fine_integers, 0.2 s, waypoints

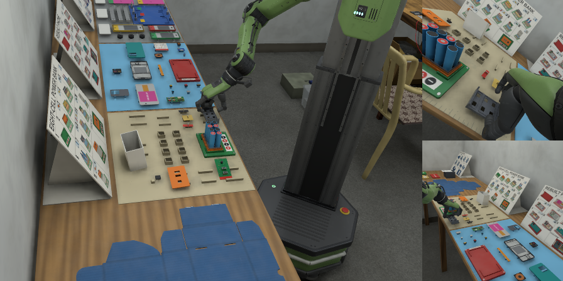R 320 -434 32, 1 -2 -100, 62 -78 2, 33, tips 15 14 109, 15 80 110, 6 43 74, -10 40 66. Base. Camera 1647 34 922, -77 -26 -59, -39 92 10
32035,-43355,3246,29420,10320,102,3274,1539,1393,10862,1546,8000,10979,638,4333,7370,-995,4033,6605,0,0,0

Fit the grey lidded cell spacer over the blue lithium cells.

32017,-43377,2869,29486,10274,-101,3238,1520,1404,10854,1547,8016,10983,638,4340,7325,-989,4015,6529,1,0,-5
